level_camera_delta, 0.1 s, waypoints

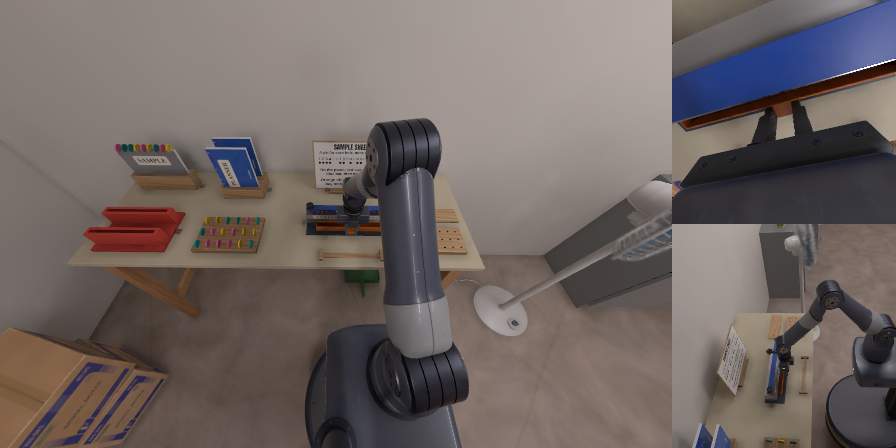R 59 696 509, -1 100 0, 100 1 -2, 23. Base. Head 0 52. Camera 723, 0 79 62, 100 0 0

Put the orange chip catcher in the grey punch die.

R500500506500500500489 B500501500 E499500
